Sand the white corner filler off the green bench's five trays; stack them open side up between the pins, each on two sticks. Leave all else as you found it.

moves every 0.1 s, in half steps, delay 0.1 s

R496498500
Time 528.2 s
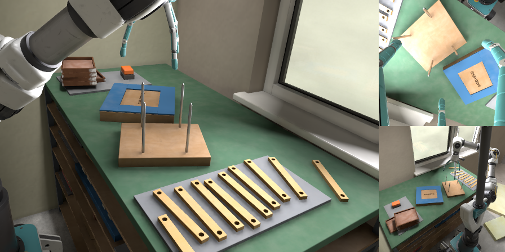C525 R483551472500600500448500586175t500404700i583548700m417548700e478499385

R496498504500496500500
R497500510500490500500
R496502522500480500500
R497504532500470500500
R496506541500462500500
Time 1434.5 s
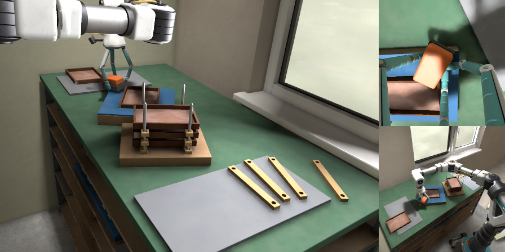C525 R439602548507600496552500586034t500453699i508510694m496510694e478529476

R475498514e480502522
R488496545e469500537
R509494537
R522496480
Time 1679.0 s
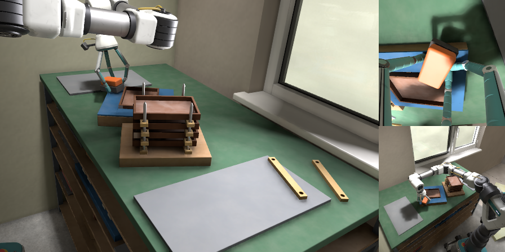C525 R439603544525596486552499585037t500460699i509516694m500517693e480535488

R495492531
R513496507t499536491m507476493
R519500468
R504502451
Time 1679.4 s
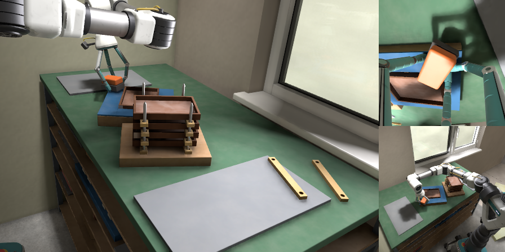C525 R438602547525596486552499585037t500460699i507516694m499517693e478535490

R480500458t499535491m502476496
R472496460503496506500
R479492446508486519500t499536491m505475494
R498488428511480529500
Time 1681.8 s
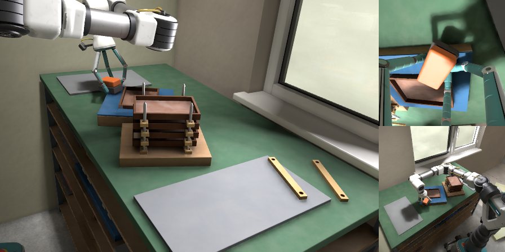C525 R437602542526595485554499584037t500460699i506517694m498517693e480536488

R515502463
R496500474
R480496504t499536491m503476495
R488492523
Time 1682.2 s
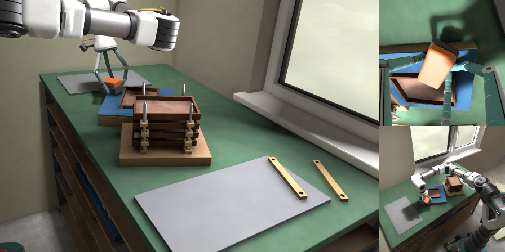C525 R439603540526595485554499584037t500460699i507516694m499517693e481536486

R504494522t499536491m507474493
R519498490
R515504463
R491502467t499536491i487484493m504476495e511494485
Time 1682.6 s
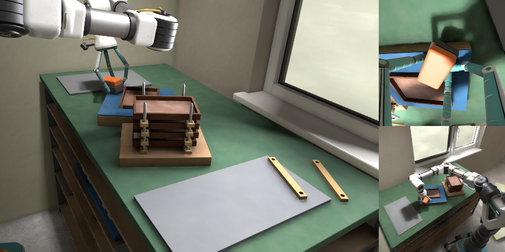C525 R439602542525596485554499584037t500460699i508516694m499517693e480536488

R472498482500498500500e498496504
R474492474505490512500t499536491m505475494
R486490451510480523500
R504486435515474531500t499536491m507474493
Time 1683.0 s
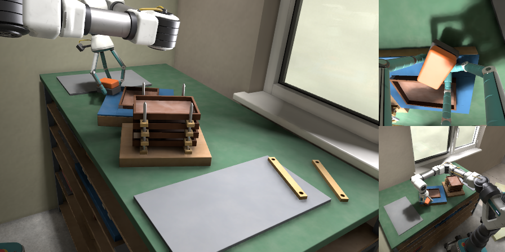C525 R436603538523596487552499586037t500460699i506517694m498517693e481535486

R508488437515474533500
R505492461510480525500
R500494482
hold
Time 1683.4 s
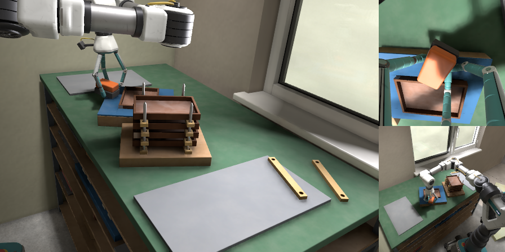C525 R436602530509600497540500592037t500460699i506517694m498517693e491529469

hold
hold
R498478496
R500458498
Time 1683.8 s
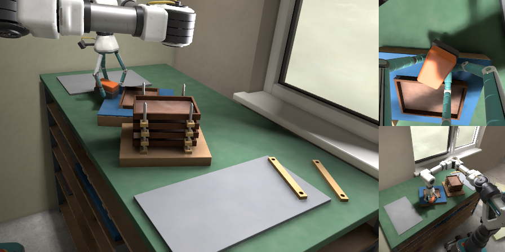C525 R436602530507600497539500592037t500460699i506517694m498517693e492528467

R514430499498502498500
R534418499498506498500
R569432504498510496500
R603458507496514496500
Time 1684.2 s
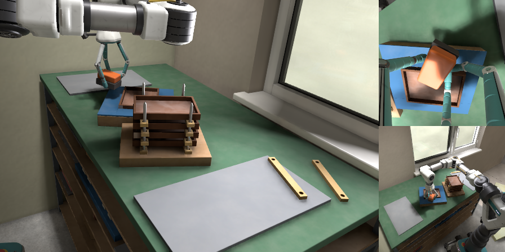C525 R439591530508600496540500591037t500460699i506517694m498517693e492526466

R625480507495516494500
R635492508495518494500t499536491i489484494m508474493
R637496508495520494500
R637496510495520494500
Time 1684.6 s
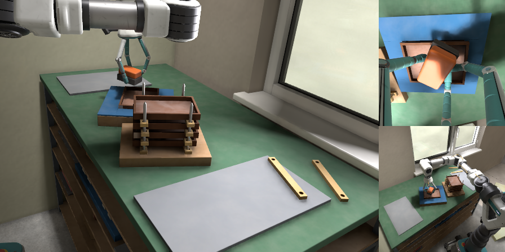C525 R460588531509599493549502587037t500460699i506517694m498517693e494522459

R637498510495520494500
R637498508495518494500
R637500508495518492500
R637500508495518492500
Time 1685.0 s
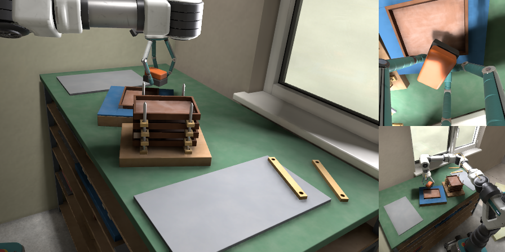C525 R483588533510599488558503581037t500460699i507517694m498517693e496520454

R635506510495518492500
R635514510495518494500
R631528508495520494500
R625544507495518494500
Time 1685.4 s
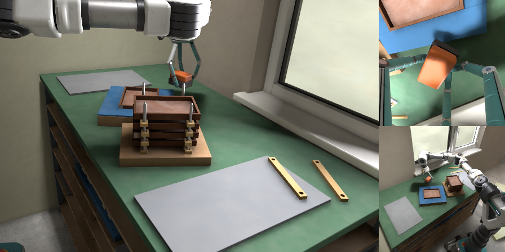C525 R506590535512598484567504575037t500460699i507517694m498517693e495521456

R605568507495516494500
R583586505497512494500
R552594501498508496500
R524590500500504496500
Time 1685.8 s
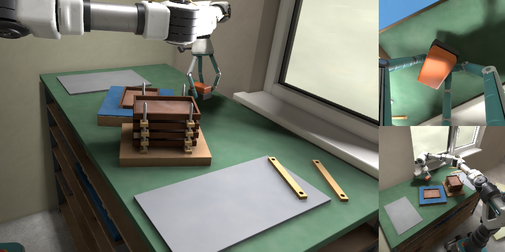C525 R523602536512597480573505568037t500460699i507517694m498517693e494525462

R508570497
R498550496
R498528496
hold
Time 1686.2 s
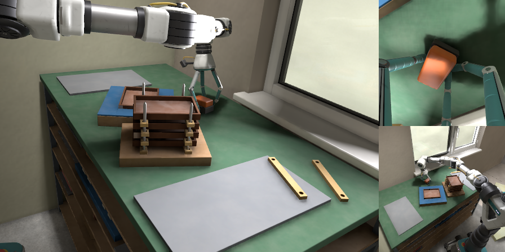C525 R525614536513597480574504567037t500460699i507517694m498517693e493528464

hold
hold
Rt499527494i491489495m510486494
R496498496t500509499i497496499m502493499
Rt500499500i501500500m499500500
